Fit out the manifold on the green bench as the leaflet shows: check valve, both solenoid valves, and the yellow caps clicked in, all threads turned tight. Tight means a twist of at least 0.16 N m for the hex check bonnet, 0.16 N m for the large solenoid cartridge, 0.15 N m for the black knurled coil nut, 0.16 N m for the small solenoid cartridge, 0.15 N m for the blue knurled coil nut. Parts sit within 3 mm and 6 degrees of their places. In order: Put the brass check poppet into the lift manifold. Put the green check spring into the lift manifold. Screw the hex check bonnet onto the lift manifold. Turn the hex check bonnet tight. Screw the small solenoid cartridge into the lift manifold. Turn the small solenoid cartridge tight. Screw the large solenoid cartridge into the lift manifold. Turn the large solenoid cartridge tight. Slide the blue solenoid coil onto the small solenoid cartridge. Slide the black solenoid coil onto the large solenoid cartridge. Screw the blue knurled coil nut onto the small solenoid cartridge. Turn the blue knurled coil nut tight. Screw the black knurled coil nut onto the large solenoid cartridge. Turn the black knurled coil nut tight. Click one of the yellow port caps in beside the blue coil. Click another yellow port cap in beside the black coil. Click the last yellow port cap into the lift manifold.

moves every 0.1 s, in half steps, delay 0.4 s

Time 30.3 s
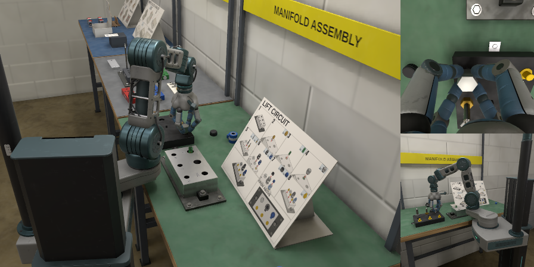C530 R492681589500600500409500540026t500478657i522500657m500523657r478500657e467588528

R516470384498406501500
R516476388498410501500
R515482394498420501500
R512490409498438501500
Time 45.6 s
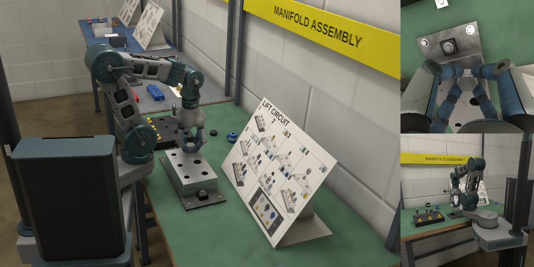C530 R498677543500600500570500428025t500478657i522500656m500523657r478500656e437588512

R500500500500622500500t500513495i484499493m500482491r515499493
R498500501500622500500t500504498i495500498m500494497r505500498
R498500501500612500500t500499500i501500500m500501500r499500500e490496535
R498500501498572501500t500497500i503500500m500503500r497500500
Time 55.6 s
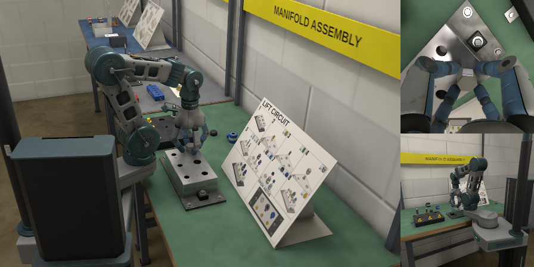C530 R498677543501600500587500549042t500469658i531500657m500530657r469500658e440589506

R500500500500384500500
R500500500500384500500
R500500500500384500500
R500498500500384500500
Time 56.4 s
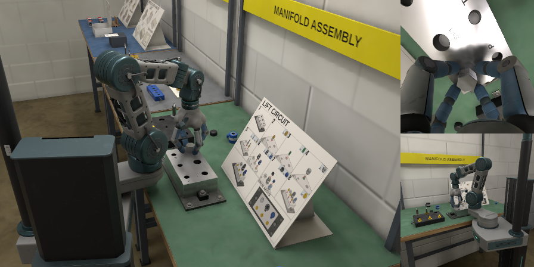C530 R498677543500600500440500580042t500469658i531500657m500530657r469500658e451588494

R500500500500384500500
R500500500501408502500t500505500i496500500r505500500
R500500500501454502500t500505500i496500500m500495500r505500500
R500500500500488500500t500505500i496500500m500495500r505500500
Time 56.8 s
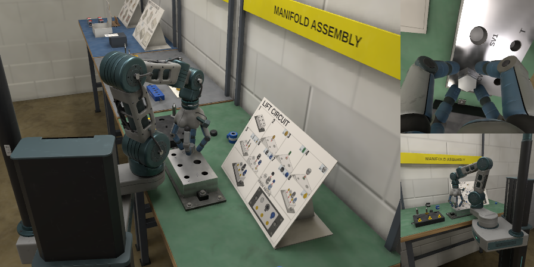C530 R498677543500600500400500508042t500469658i531500657m500530657r469500658e456587490

Rt500505500i496500500m500495500r501500500
Rt500501500i499500500m500499500r503500499
R499500498500508500500t500507497i490500496m500490496r512500495
R500500500500546500500t500512493i481500491m500481490r521500490
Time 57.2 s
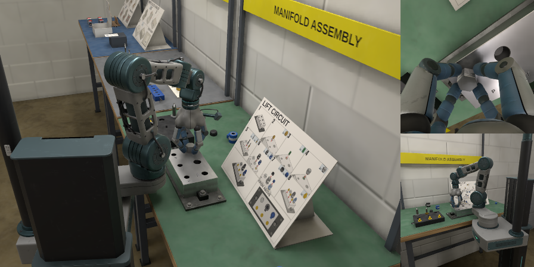C530 R498677543500600500415499448031t500475658i527500657m500525657r474500658e459587488

R500500500500590500500t500516491i476500487m500476486r526500486
R500500500500612500500m500477487
R500500500500616500500r524500487
R498498501500616500500m500478488
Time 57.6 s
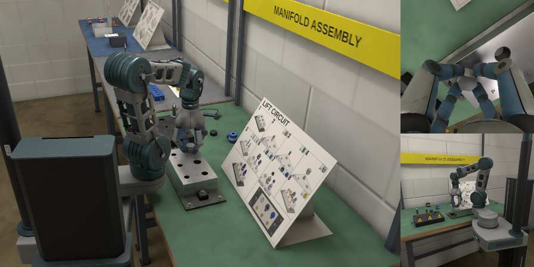C530 R498677543500600500414500449027t500478658i526500658m500523658r475500658e458587488

R498498501499616498500
R498498501499616498500
R498498501500616500500
R498498501500614500500
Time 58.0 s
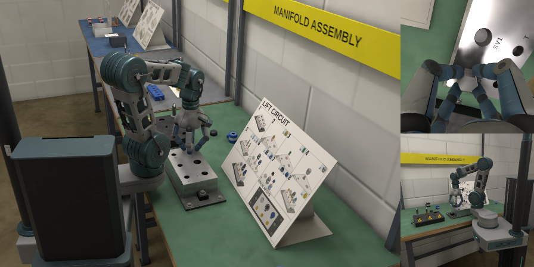C530 R498677543500600500402500519024t500479657i524500657m500522657r477500657e455588491

R498498501500614500500
R498498501500616500500
R498498501500616500500
R498498501500616500500
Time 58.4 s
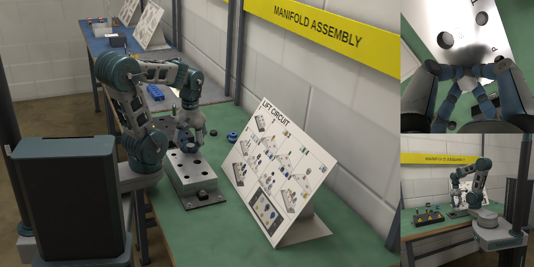C530 R498677543500600500449500586024t500479657i524500657m500522657r477500657e450588495

R498498501500614500500
R498498501500614500500
R499498503500616500500e486498528
R499498503500616500500
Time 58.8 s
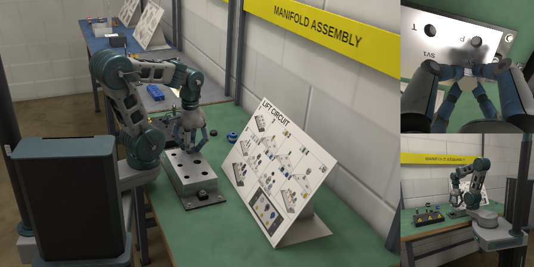C530 R498677543500600500530500595024t500479657i524500657m500522657r477500657e444589500

R499498503500614500500
R499498503500616500500
R501498502500616500500
R500498500500614500500
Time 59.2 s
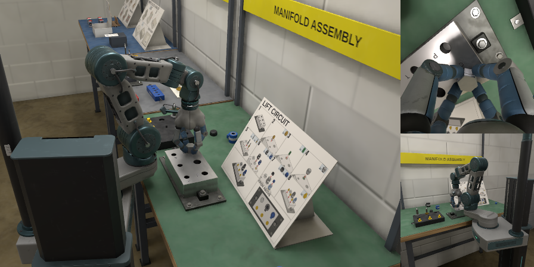C530 R498678543500600500591500541024t500479657i524500657m500522657r477500657e440589507

R500498500502614499500
R500498500502616499500
R500498500500616500500
R500498500500616500500
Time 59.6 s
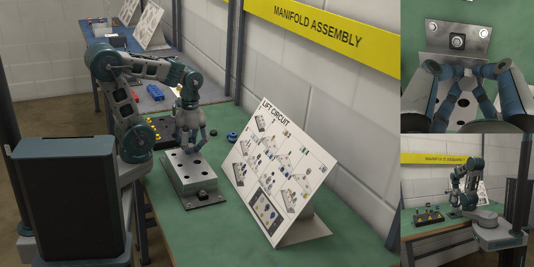C530 R498678543500600500592500460024t500479657i524500657m500522657r477500657e437588514

R500498500500616500500
R500498500500616500500e494498515
R500498500500612500500
R500498500500602500500
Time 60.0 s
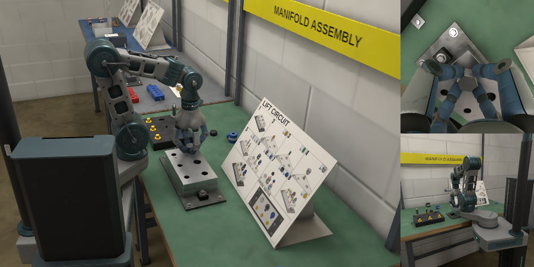C530 R498678543500600500532500405024t500479657i524500657m500522657r477500657e434587520

R500498500499588498500
R500498500500568500500
R499498498500550500500t500514493r521500489
R501498497500530500500i479500489m500475487r519500490
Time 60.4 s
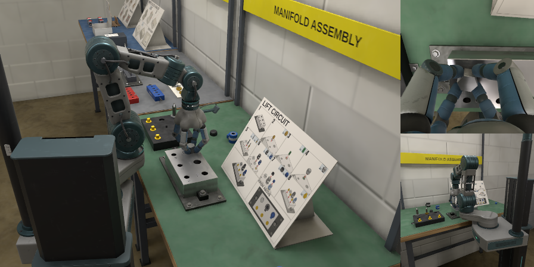C530 R498678543500600500451500413024t500479657i524500657m500522657r477500657e434587524

Ri477500488m500474485r516500491
R502498495500506500500
hold
hold
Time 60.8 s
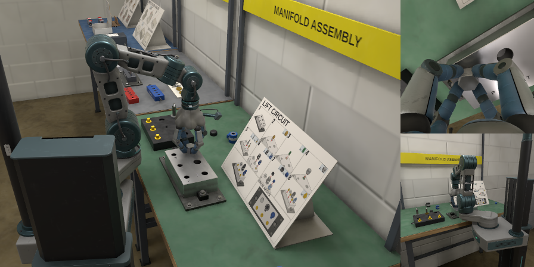C530 R498678544500600500416500446027t500478657i524500657m500524657r481500656e433586526

Rt500507497i487500495m501487494r507500497
Rt500499500i499500500m500501500r499500500
R502498495500504500500t500498500i502500500m500502500r498500500
Rt500496500i504500500m500504500r496500500
Rt500494500i506500500m500505500r493500500
R501500497t500494500i504500500m500505500r491500501
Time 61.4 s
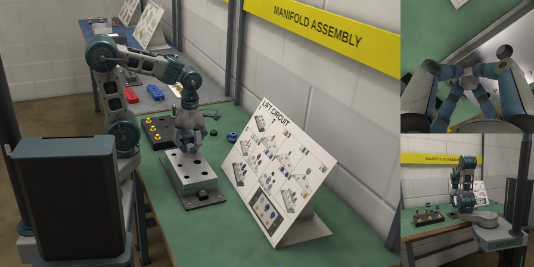C530 R498678544500600500413500450026t500478657i526500657m500524657r482500655e433586526

Ri501500500m500503500r492500501
Rt500498500r495500501
Rr498500501
hold
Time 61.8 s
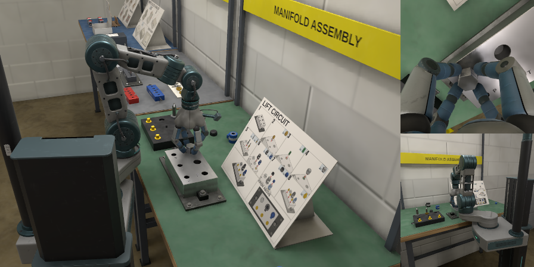C530 R498677543500600500412500452036t500473657i529500657m500528657r477500656e433586526

hold
R500478500
R499454503500496500500t500504500i496500500m500495500r505500500
R496442514500480500500
R494442531500458500500t500504500i496500500m500495500r506500500
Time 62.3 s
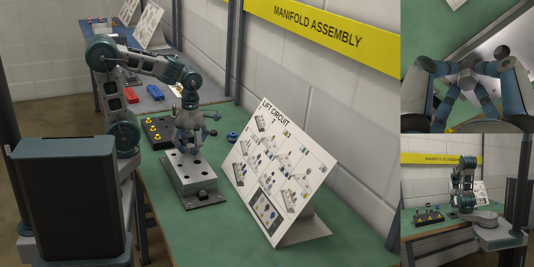C530 R498677543500600500412500452043t500469657i530500657m500531657r469500658e433586526

R490454556500434500500t500504500i496500500m500496500r504500500
R485470577500414500500t500502499i497500499m500496498r504500498
R482486587500400500500t500507497i490500496m500489495r511500495
R481494590500392500500t500502500i497500499m500496499r505500499e531496503
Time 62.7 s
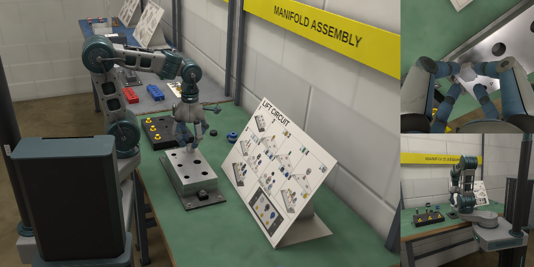C530 R498670544500600500415500447037t500472657i528500657m500528657r472500658e430587525

R482500587501390502500t500506498i490500496m500490496r511500496e536496508
R484504584501390502500t500510496i485500493m500485493r515500493e538498516
R484508584501388502500t500500501i500500501m500501501r499500501
R483508585503388501500t500494503i509500505m500510505r489500505
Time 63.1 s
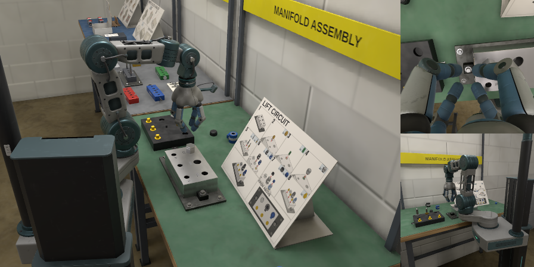C530 R495663558500600500459500409027t500476656i523500656m500522656r478500656e432586525

R483510587503390501500t500492504
R483510589503390501500i507500503r492500503
R482512592502396499500
R483512589502406499500
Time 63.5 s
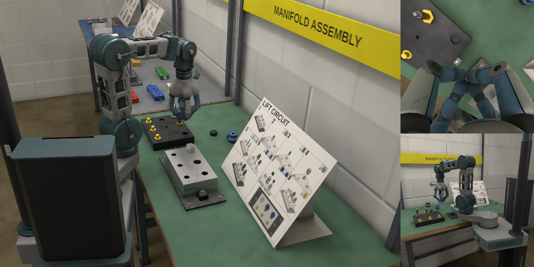C530 R491663577500600499537499407009t500484654i512500652m500512652r489500652e440586528

R486510574503430501500m500501500
R490506553503456501500
R496502525503478501500
hold
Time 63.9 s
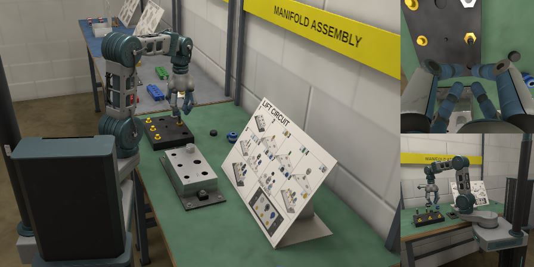C530 R488665595500600499592500461027t500477657i523500657m500523657r477500657e447587538

R500500500
hold
hold
R502516499
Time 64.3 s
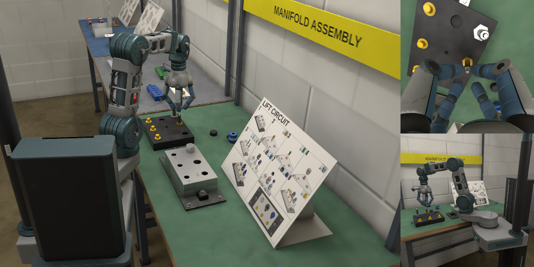C530 R485667607500600500600500498028t500477657i523500657m500523657r477500658e450589545

R502534499
R502548499
R500550500t500505500i495500500m500495500r505500500
R500542500
